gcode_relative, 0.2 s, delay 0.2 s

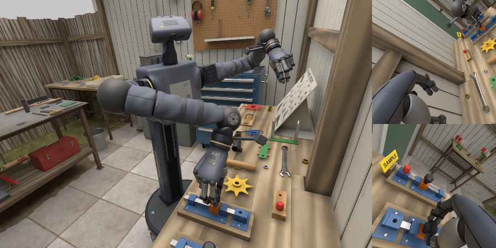R 563 -238 84, 0 0 -100, 24 -97 0, 23, tips 14 26 125, 24 64 126, 6 64 125, -10 43 56, -22 42 51. L 461 280 302, 38 6 -92, -66 72 -23, 47, tips 15 -16 124, 24 -78 126, 7 -78 125, -10 -40 66, -21 -39 59. Base. Camera 850 -530 508, -73 54 -42, 62 78 -8

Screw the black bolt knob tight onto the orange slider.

T1 G91 G1 X-1.2 Y1.0 Z0.0 A-0.4 B0.2 C-16.0 S7.7
T1 M100 (thumb) 0.9 0.4 0.1
T2 G91 G1 X0.0 Y0.0 Z0.0 A0.0 B0.0 C0.0 S47.7
